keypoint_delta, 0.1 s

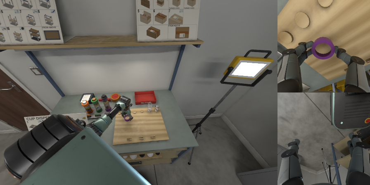R 241 1058 -225, 11 99 9, -79 4 61, 126, tips 0 -75 146, 12 74 147, -12 74 147. L -108 775 474, 0 100 -1, 82 0 -58, 50, tips 0 33 145, 12 -34 146, -12 -34 146. Base. Head 35 43. Camera 1682, 0 69 73, 100 0 0

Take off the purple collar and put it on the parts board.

R500500500i500500500 L504525498488499509512499492t500473492i500521495m500522495 B500500500 E499500
